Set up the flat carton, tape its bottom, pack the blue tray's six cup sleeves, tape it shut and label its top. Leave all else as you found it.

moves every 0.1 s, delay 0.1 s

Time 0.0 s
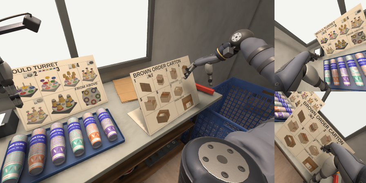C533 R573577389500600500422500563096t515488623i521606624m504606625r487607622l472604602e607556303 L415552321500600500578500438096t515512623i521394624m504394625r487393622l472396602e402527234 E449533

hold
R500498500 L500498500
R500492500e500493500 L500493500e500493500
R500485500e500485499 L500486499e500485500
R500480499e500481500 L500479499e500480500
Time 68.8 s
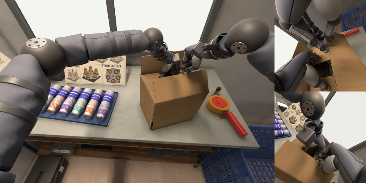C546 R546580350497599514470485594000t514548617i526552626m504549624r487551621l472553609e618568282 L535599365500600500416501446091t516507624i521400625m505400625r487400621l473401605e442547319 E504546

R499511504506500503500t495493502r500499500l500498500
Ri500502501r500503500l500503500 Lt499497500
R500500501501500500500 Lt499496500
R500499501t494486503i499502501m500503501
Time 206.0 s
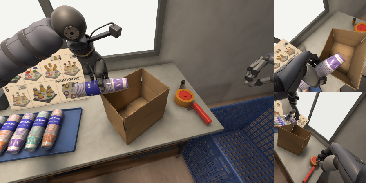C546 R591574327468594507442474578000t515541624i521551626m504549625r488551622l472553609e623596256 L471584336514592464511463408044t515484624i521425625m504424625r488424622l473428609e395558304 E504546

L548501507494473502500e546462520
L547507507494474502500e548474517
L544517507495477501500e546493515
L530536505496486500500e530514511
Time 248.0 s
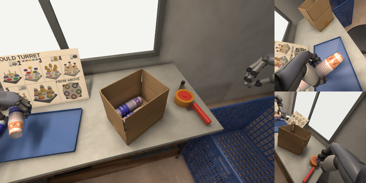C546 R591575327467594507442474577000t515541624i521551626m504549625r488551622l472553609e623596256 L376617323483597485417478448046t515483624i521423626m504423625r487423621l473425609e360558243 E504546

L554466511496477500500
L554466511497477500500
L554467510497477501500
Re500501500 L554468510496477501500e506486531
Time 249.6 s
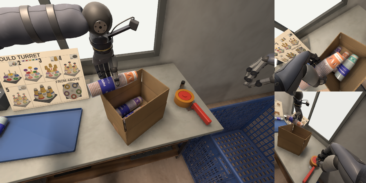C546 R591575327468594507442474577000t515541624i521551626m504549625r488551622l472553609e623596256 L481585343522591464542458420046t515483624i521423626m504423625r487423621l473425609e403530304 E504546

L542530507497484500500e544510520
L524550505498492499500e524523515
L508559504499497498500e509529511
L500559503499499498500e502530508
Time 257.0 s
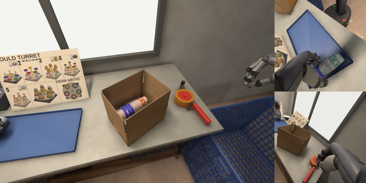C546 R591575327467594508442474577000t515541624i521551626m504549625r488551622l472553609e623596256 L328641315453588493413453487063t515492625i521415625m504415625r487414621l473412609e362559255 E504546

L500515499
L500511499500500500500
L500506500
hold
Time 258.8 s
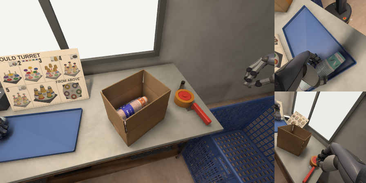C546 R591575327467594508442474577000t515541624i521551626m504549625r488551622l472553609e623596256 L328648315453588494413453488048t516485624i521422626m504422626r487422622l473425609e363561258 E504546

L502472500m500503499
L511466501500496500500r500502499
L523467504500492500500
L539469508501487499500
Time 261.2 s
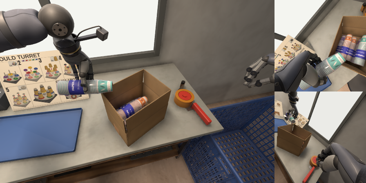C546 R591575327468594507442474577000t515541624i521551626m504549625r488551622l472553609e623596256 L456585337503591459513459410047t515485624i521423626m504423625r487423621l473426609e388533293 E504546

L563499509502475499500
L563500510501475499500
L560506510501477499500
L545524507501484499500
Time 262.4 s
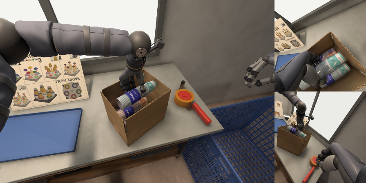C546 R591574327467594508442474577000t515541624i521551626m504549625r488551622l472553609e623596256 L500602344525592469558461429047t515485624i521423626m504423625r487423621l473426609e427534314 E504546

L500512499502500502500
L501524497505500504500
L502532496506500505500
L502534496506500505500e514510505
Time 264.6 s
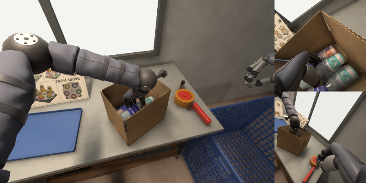C546 R591574327467594508442474577000t515541624i521551626m504549625r488551622l472553609e623596256 L500627342515597481561476424051t515487625i521421626m504421625r487419621l473423609e435544318 E504546

Lt500506500i500488499m500488500
L498498502499500499500t500502500i500490499m500490500
L497498504498500498500l500498499
L495498505t500499500
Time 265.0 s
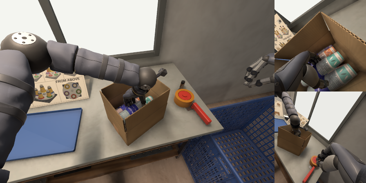C546 R591574327467594508442474577000t515541624i521551626m504549625r488551622l472553609e623596256 L500625342516597480561475425071t515496625i521410625m504409625r487411621l473411609e434543318 E504546

L494498506500500500500i499497500
L494498507501500501500i499498500m500499500l500499500
L494498507501500501500i499500500
L494499507502500502500m500501500
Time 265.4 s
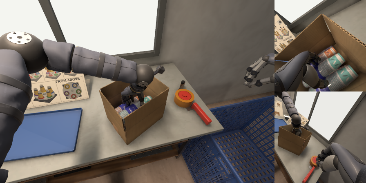C546 R591574327467594508442474577000t515541624i521551626m504549625r488551622l472553609e623596256 L498624345516597481561475425072t515495624i521409625m504407625r487411621l472409609e432543317 E504546

L494500507503500503500i500500499
L495502506504500503500i500499500m500502500
L496502505503500502500i501499500
L497501503502500501500m500501501
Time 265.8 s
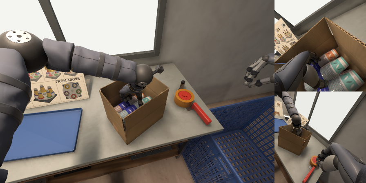C546 R591574327467594508442474577000t515541624i521551626m504549625r488551622l472553609e623596256 L496624348512598486562481423070t515495624i520411625m504410625r487411621l472409609e433542317 E504546

Li501499500
Lm500501501
hold
Li500500501
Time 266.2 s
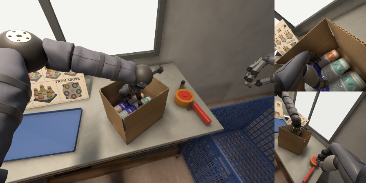C546 R591574327467594508442474577000t515541624i521551626m504549625r488551622l472553609e623596256 L495624348511599487562483423069t515495624i521411625m504411626r487411621l472409609e433542317 E504546

hold
Lt500504500i500496500m500495500r500495500l500496498
L501495499499500500500t500511500i499489500m500488500r500489500l500492497
L502488498i499488499m500488499r500491500e500489498
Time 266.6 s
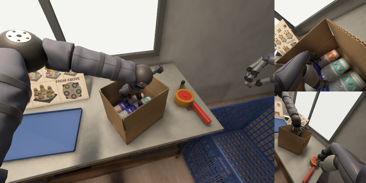C546 R591574327467594508442474577000t515541624i521551626m504549625r488551622l472553609e623596256 L495624348511599487562483423073t515497625i521409626m504409626r487408621l473408608e433542317 E504546

L504477496m500493499r500494500l499493497
L505467493501500501500i500500499m500499500
L502460497506499505500i501502500m500501500
R499499502 L498456504511499509500
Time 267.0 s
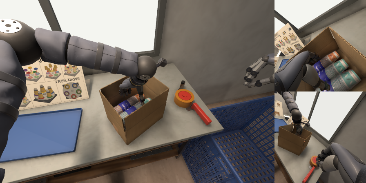C546 R591575327467594507442474577000t515541624i521551626m504549625r488551622l472553609e623596256 L496612347510599489562485423091t515506624i521400625m504400625r487400621l472401605e433536316 E504546

R495496514498500500500 L497449506508500507500e506468489
R490492527496500500500 L498446505503502503500e497471488
R485489535496500500500 L501455503500510500500e489479489
R484488538496500499500 L505468501499520499500e485486491
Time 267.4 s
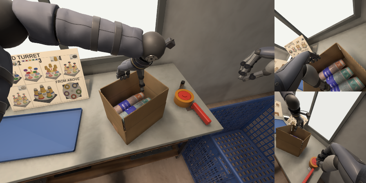C546 R588572335467594504442477578000t515541624i521551626m504549625r488551622l472553609e622593262 L495590349502600498561498421090t515506624i521401625m504401625r487400621l472401605e434523312 E504546

R484488538495499499500 L509479499499525499500e484492494
R485488538495500500500 L510485498500527499500e485497496
R486489538496500500500 L511487498501527500500e484499496
R485489538496500500500 L511487499501527500500e485501497
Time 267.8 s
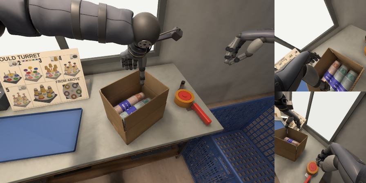C546 R582567351468595496441484579000t515541624i521551626m504549625r488551622l472553609e615584279 L499581348501600497527497404090t515506624i521401625m504401625r487400621l472401605e428519309 E504546

R485488538495500500500 L510488499501527499500e485502497
R486489537496500499500 L509488498501527499500
R488491530497500499500 L510487498501527500500
R492494520498500500500 L510487498500526500500
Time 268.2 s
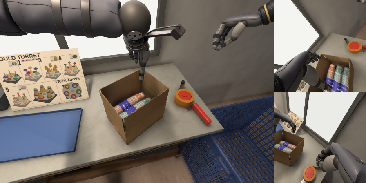C546 R575562367469594488441490580000t515541624i521551626m504549625r488551622l472553609e605572293 L504575348501600498485498401090t515506624i521401625m504401625r487400621l472401605e422520307 E504546

R497497510 L511487498500526499500
L511487498501527499500
L511488498501527500500e494507501
L510487498501527500500e497506502
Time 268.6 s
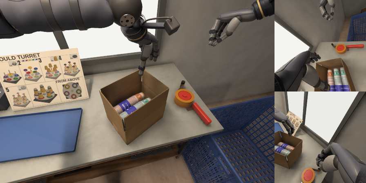C546 R574561371469594487441491580000t515541624i521551626m504549625r488551622l472553609e601566298 L509570347500600499447499415090t515506624i521401625m504401625r487400621l472401605e417523308 E504546

R500500500 L510487498501527500500e500509504
L509489499501525500500e502510505
L508491499500520500500
L506494499500514500500
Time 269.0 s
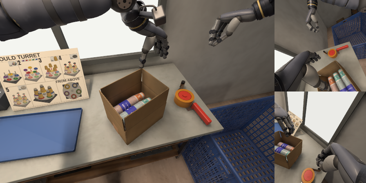C546 R574561371468594487441491580000t515541624i521551626m504549625r488551622l472553609e601567297 L513565347500600500419500441090t515506624i521401625m504401625r487400621l472401605e417527309 E504546

L503497499500508500500
hold
hold
hold
B498500505
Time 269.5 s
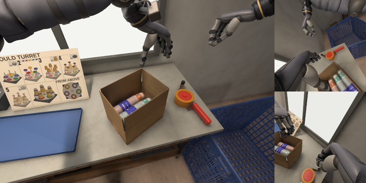C546 R574561371468594487441491580000t515541624i521551626m504549625r488551622l472553609e601567298 L514563346500600500413499450090t515506624i521401625m504401625r487400621l472401605e418529310 E504546

B494500518
L498499499 B488500536
R496498499 L496498498501499499500 B483499551
B479499561
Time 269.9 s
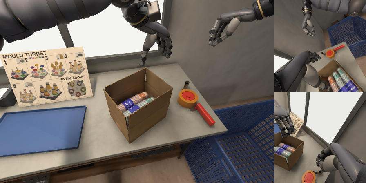C546 R574562371468594487441491580000t515541624i521551626m504549625r488551622l472553609e600566297 L514564346499600499414499450090t515506624i521401625m504401625r487400621l472401605e417529310 E504546

B478499563
L500500499 B480499559
B483499549
B488499533
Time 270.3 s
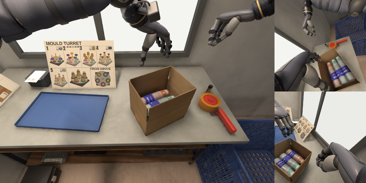C546 R574561371469594487441491580000t515541624i521551626m504549625r488551622l472553609e601566298 L514563346500600500414501449090t515506624i521401625m504401625r487400621l472401605e418529310 E504546

B495500514
R503501500 L503500501
L504501502
hold
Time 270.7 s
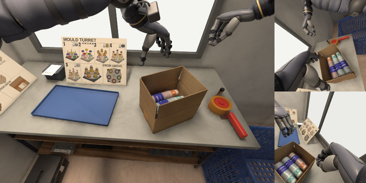C546 R574561371469594487441491580000t515541624i521551626m504549625r488551622l472553609e601566298 L514563346501600500414501449090t515506624i521401625m504401625r487400621l472401605e418529310 E504546

hold
L498499498500501500500
hold
hold
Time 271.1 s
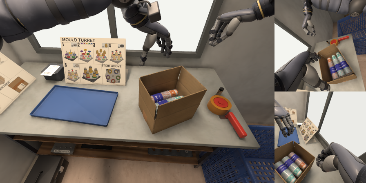C546 R574561371468594487441491580000t515541624i521551626m504549625r488551622l472553609e601567298 L514563346500600500414500450090t515506624i521401625m504401625r487400621l472401605e418529310 E504546

hold
L500500500
hold
R499503499e500504500 L499503499e500504500
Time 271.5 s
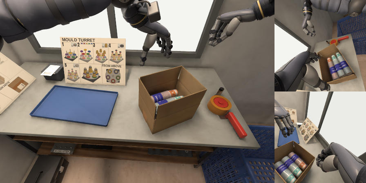C546 R574561371468594487441491580000t515541624i521551626m504549625r488551622l472553609e601567297 L514563346500600500414500450090t515506624i521401625m504401625r487400621l472401605e418529310 E504546

R500510500e500511500 L500510500e500511500
R501518501e500518500 L500518500e500518500
R500524501e500523499 L500524501e500522500
R500528500e501526499 L500528500e499524501
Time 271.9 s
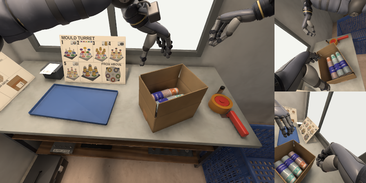C546 R574561371468594487441491580000t515541624i521551626m504549625r488551622l472553609e601567298 L514564346500600500413500450090t515506624i521401625m504401625r487400621l472401605e418529310 E504546

R500524499e501523499 L500524500e499522501
R500518499e500518500 L500518500e500518500
R500516499e500517500 L500516500e500517500
R500516500e500517500 L500516499e500517500
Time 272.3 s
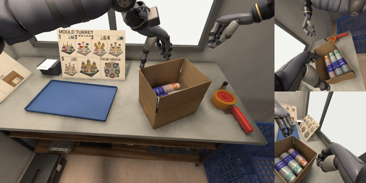C546 R574563371468594487441491580000t515541624i521551626m504549625r488551622l472553609e601568297 L514565346500600500413500450090t515506624i521401625m504401625r487400621l472401605e418530310 E504546

R499517500e500517500 L500517500e500518500
R499517500e500518500 L500517500e500518500
R500515500e499516501 L500515500e500517499
R500508500e499510502 L500508499e501512499
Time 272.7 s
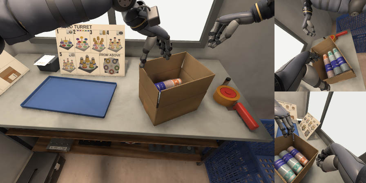C546 R574563371468594487441491580000t515541624i521551626m504549625r488551622l472553609e601568297 L514565346500600500414500450090t515506624i521401625m504401625r487400621l472401605e418530311 E504546

hold
hold
hold
L500501500
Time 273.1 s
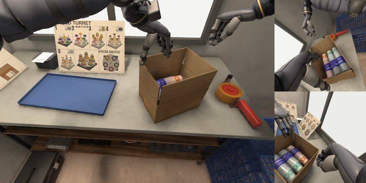C546 R574561371468594487441491580000t515541624i521551626m504549625r488551622l472553609e601566298 L514563346500600500414500450090t515506624i521401625m504401625r487400621l472401605e418529310 E504546

hold
R493502492499501498500 L503502503501501500500
R481504480496503496500 L507504507502502501500
R471505471495504495500e508515492 L510506510502502501500
